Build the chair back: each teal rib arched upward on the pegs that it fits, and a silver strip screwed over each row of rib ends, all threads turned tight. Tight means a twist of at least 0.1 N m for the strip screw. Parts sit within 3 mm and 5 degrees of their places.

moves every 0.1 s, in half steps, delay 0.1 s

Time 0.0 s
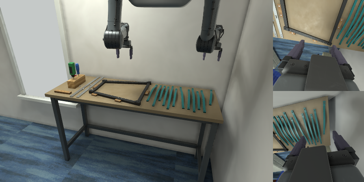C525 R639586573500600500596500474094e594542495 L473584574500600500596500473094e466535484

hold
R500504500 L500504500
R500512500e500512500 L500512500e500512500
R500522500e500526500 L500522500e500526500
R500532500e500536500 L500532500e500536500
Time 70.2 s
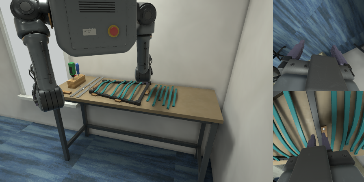C525 R518642587500600500596500473024e507587497 L359630479500600500592500538094e409582404

R603500473
R600500465
R595500456
R592500448
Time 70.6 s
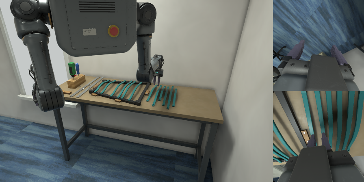C525 R541642580500600500596500473024e510588496 L359630479500600500592500538094e409582404

R588502438
R582500432
R575500425
R568500421
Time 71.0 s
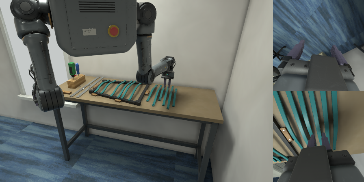C525 R560641566500600500596500473024e510588491 L359630479500600500592500538094e409582404

R558500425
R545500438
R526502463
R509500489
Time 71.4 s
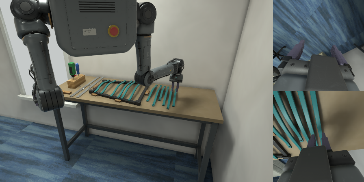C525 R572642551500600500596500473024e509589486 L359630479500600500592500538094e409582404

hold
hold
R506516523
R511534545
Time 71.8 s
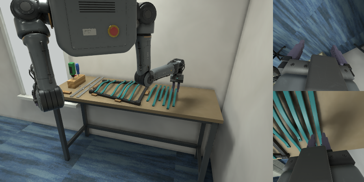C525 R572642551500600500596500473024e509589486 L359630479500600500592500538094e409582404

R514542557
R514548551
R508550531
R501544510
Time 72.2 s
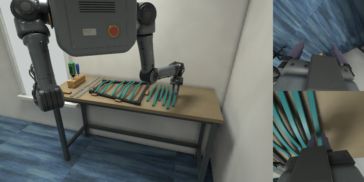C525 R575652562500600500596500473024e516587493 L359630480500600500592500538094e409582404

R499524501
R500506500
hold
R500500500500500500477
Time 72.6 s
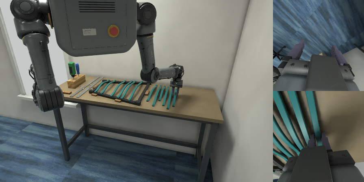C525 R575657562500600500596500473024e517587494 L359630479500600500592500538094e409582404

hold
hold
hold
hold
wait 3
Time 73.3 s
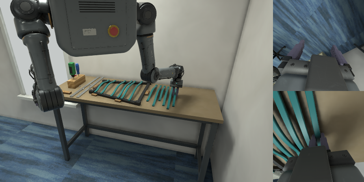C525 R575657562500600500596500473017e517587494 L359630479500600500592500538094e409582404

hold
hold
R500464500
R494428500
R469428506
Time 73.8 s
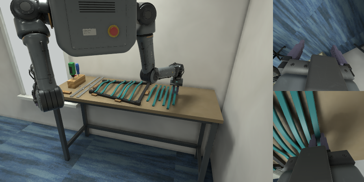C525 R575651562500600500596500473017e517587494 L359630479500600500592500538094e409582404

R435448511
R408472515
R398492517
R397500518
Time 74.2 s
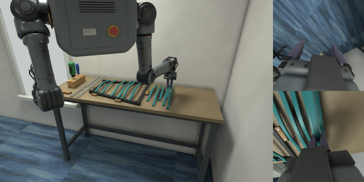C525 R560641565500600500596500473017e511588490 L359630479500600500592500538094e409582404

R397500518
R395500520
R395500520
R397500518
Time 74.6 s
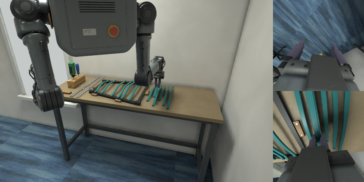C525 R536642570501600500596499473017e507589484 L359630479500600500592500538094e409582404

R397500518
R397500518
R395500520
R395500520
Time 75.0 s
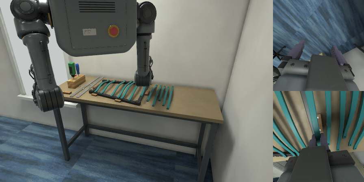C525 R513642574500600500596499473017e506589483 L359630479500600500592500538094e409582404

R395498520
R395498520
R395500520
R397500518
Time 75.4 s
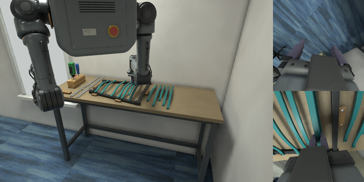C525 R489642578500600500596499473017e505589488 L359630479500600500592500538094e409582404

R397498518501498501500
R395498520
R394500518
R394500518
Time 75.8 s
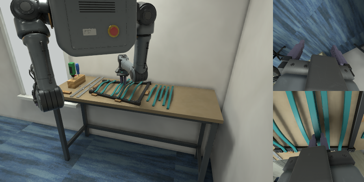C525 R466642583500600500596500474017e500587497 L359630479500600500592500538094e409582404

R397498518
R404498517
R417498515
R448500510
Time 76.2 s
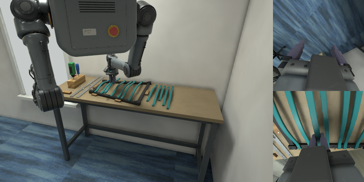C525 R444642587500600500597500474017e490583507 L359630480500600500592500538094e409582404

R476500504
R494500500
hold
hold
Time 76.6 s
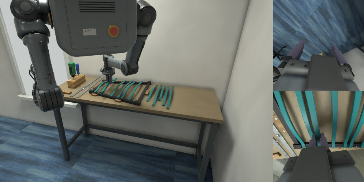C525 R439642588500600500596500474017e485581511 L359630479500600500592500538094e409582404

hold
R506512523
R511524545
R514526554
R513526547
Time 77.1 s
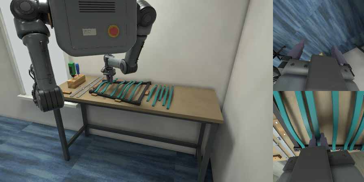C525 R440644592500600500597500474017e483579514 L359630479500600500592500538094e409582404

R508526528
R504526513
R501522504
R501518501
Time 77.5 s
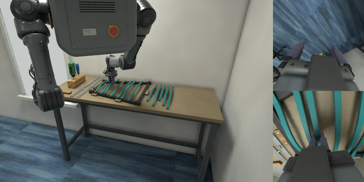C525 R442650600500600500597500474017e481575521 L359630480500600500592500538094e409582404

hold
R500504500
hold
hold
R500504497500500500510
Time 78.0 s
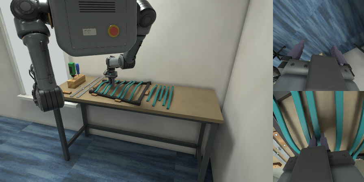C525 R442652600500600500596500474017e480575521 L359630480500600500592500538094e409582404

R500504497500500500507
hold
hold
hold
hold
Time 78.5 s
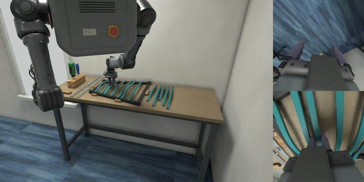C525 R442653599500600500596500474024e480575521 L359630479500600500592500538094e409582404

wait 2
R504462501
R516430501
R552444499
R589474493
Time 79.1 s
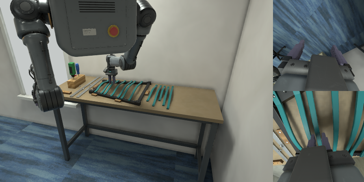C525 R443645600500600501596500474024e483577519 L359630479500600500592500538094e409582404

R607492492
R609498493
R607500495
R609502493
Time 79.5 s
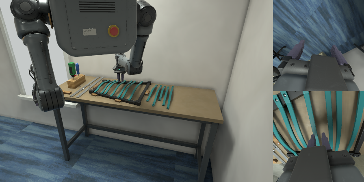C525 R465641598500600500596501474024e493582512 L359630479500600500592500538094e409582404

R609502493
R609500493
R606500493
R606500490
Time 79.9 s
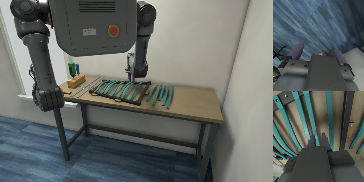C525 R489641597499600500596501474024e501585507 L359630479500600500592500538094e409582404

R608500486
R606500482
R603500476
R603500471
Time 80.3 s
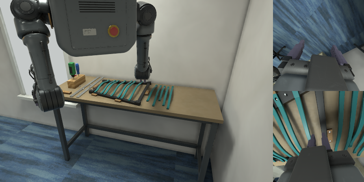C525 R513641593499600500596501474024e506586503 L359630479500600500592500538094e409582404

R602500463
R598500456
R593502449499500499500
R591502444
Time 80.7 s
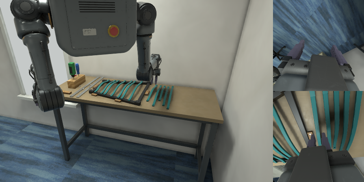C525 R536641585499600500596501474024e510587498 L359630479500600500592500538094e409582404

R586500437
R584500431
R578502425
R572500422
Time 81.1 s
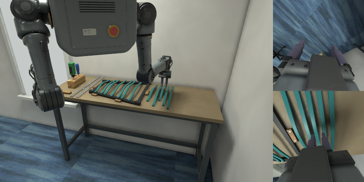C525 R555642571500600500596500474024e511588492 L359630479500600500592500538094e409582404

R567500417
R562500415
R554500421
R543500432
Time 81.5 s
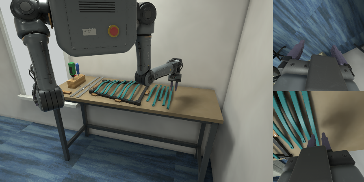C525 R571641552500600500597500474024e509589487 L359630479500600500592500538094e409582404

R523500460
hold
hold
R501500501
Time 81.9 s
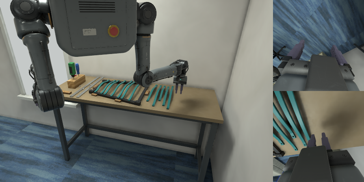C525 R576642543500600500597500474024e507589485 L359630479500600500592500538094e409582404

hold
hold
B500505500
B499517500
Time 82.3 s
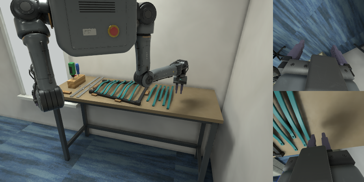C525 R577642543500600500596500474024e507589485 L359630479500600500592500538094e409582404

B497532500
B496541500
B497541500
B498531500
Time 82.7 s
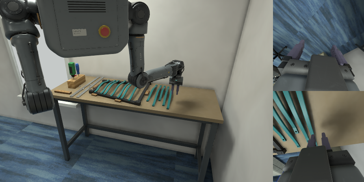C525 R566642537500600500596500474024e497589479 L348630474500600500592500538094e398582398

B499514500
hold
hold
hold
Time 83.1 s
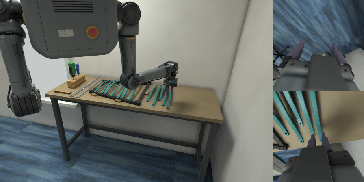C525 R558642533500600500596500474024e489589475 L341630470500600500592500538094e391582395

hold
hold
hold
R508508534
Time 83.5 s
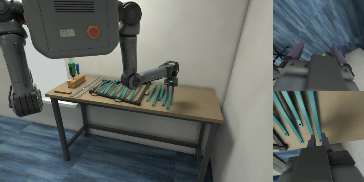C525 R558642534500600500596500474024e489589475 L341630470500600500592500538094e391582395

R518518569
R524520592
R525522596
R524528595
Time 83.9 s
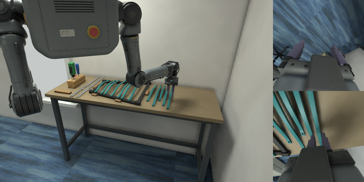C525 R562645547500600499596500474024e498588483 L341630470500600500592500538094e391582395

R522532588
R514542557
R504548521
R497534500
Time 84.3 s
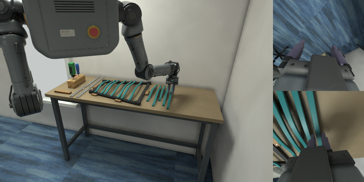C525 R567652564500600499596500474024e509582496 L341630471500600500592500538094e391582395

hold
R501500501
R501500501500500500477
hold
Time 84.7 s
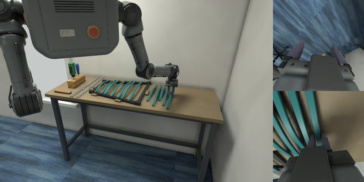C525 R567657565500600500596500474024e510582497 L341630470500600500592500538094e391582395

hold
hold
hold
hold
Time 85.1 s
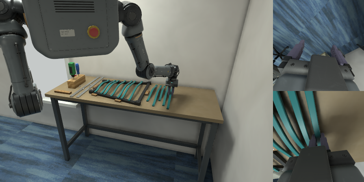C525 R567657565500600500596500474017e510582497 L341630470500600500592500538094e391582395

hold
hold
R500468500
R496436499
R476430499
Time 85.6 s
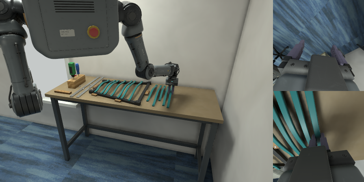C525 R567652565500600500596500474017e510582496 L341630470500600500592500538094e391582395

R451442496
R425468493
R410490491
R404500491
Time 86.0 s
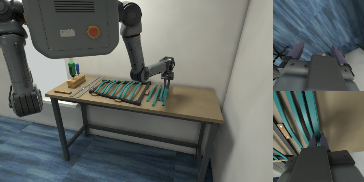C525 R554641564500600500596500474017e502585491 L341630470500600500592500538094e391582395

R404502491
R404500494
R404500494501500501500
R404500491
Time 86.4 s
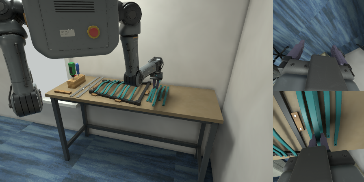C525 R532641562500600500596500474017e493588482 L341630470500600500592500538094e391582395

R405500490
R407500491
R408500493
R412500494
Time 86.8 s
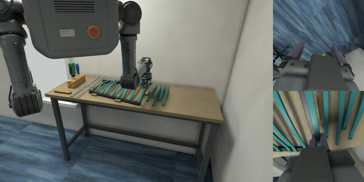C525 R511641560500600500596500473017e488589473 L341630470500600500592500538094e391582395

R424500494
R453500496
R479500499
hold
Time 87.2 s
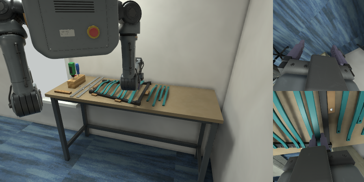C525 R497642559500600500596500474017e487589469 L341630470500600500592500538094e391582395

hold
hold
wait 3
R503500500
hold
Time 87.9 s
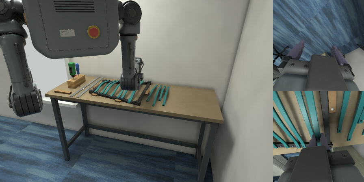C525 R497642559500600500596500474017e487589469 L341630470500600500592500538094e391582395

hold
hold
R507508535
R518518572
R525520593
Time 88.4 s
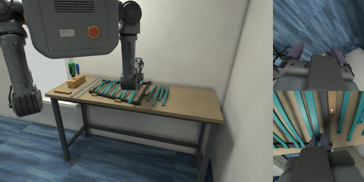C525 R498643562500600500596500474017e487589472 L341630470500600500592500538094e391582395

R524522589
R518524567
R511526542
R506526520
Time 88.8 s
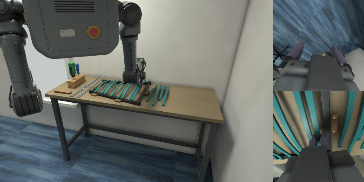C525 R503648580500600500596500474017e489587491 L341630470500600500592500538094e391582395

R501522504
R500514500
hold
hold
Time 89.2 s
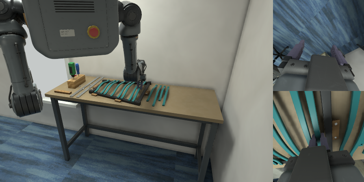C525 R504652583500600500596500474017e490586494 L341630470500600500592500538094e391582395

R499504499500500500510
R499504499500500500507
hold
hold
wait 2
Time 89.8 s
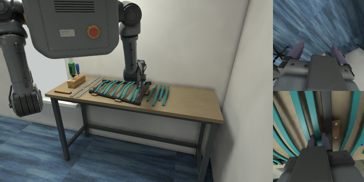C525 R503653583500600500596500474024e490586494 L341630470500600500592500538094e391582395

hold
hold
R501468499
R508440497
R534446483
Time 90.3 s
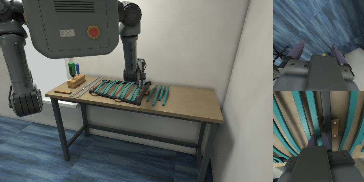C525 R504648582500600500596500474024e490586493 L341630470500600500592500538094e391582395

R559466466
R574486455
R578496453
R581500453
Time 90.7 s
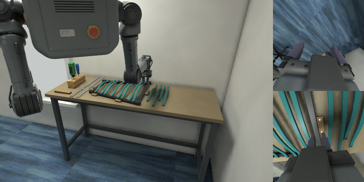C525 R517641575500600500596500474024e491587489 L341630470500600500592500538094e391582395

R581500453
R581500453
R581502453
R581500453
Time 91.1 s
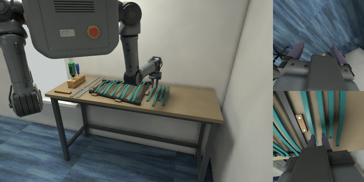C525 R535641564499600500596501474024e492588484 L341630470500600500592500538094e391582395

R579500455
R571500461
R557500469
R530500482
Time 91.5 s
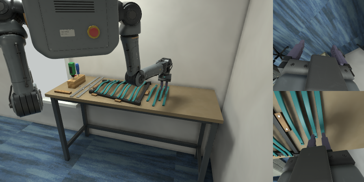C525 R552642554500600500596501474024e495588484 L341630470500600500592500538094e391582395

R508500494
hold
hold
R508514528
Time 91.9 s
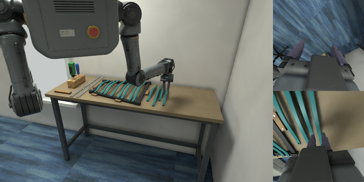C525 R554642553500600500596500474024e496588484 L341630470500600500592500538094e391582395

R515530558
R520538574
R518544569501502499500
R511550542
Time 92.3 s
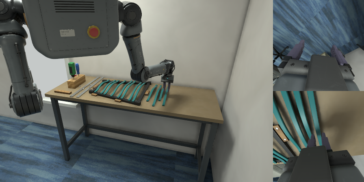C525 R557649565500600500596500474024e502585492 L341630470500600500592500538094e391582395

R501548516
R499530501
R499510499
hold
